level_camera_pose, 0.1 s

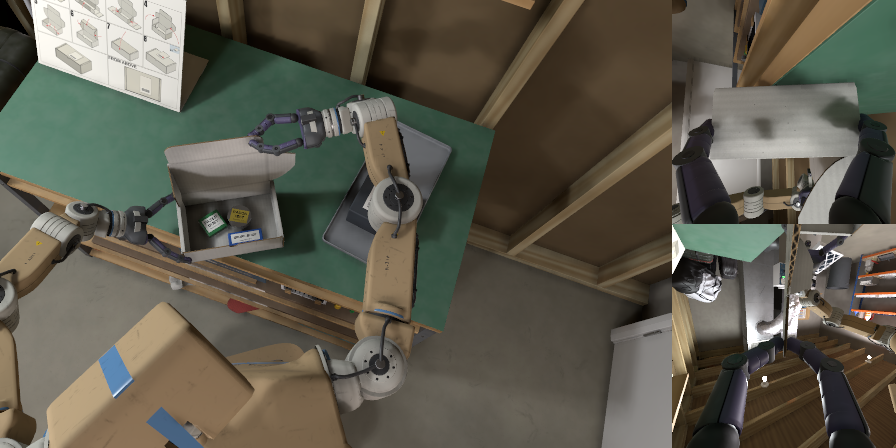R -82 948 557, -97 14 -21, 21 0 -98, 0, tips 0 -8 147, 0 9 148. L -257 1188 439, 83 54 17, -20 0 98, 126, tips 0 85 138, 0 -83 140. Base. Camera 1230, 9 93 36, 100 -9 0
R480737389403514479521500402000t500500500i500500500 L436797360583554517480500598126t500500500i500500500 B500500500

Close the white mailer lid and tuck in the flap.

R480738388403514481521513403000t500512493i500482490 L436797360583553517480500598126t500479508i500534510
